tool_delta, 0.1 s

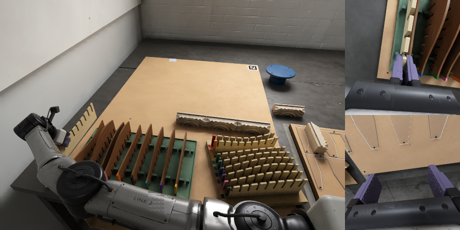R 803 536 359, 0 100 0, 98 0 -20, 94. L -437 587 543, 9 88 47, 98 0 -19, 6. Camera 756, 0 64 77, 100 1 0

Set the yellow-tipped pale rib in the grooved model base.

R500500500 L505505494499501501494
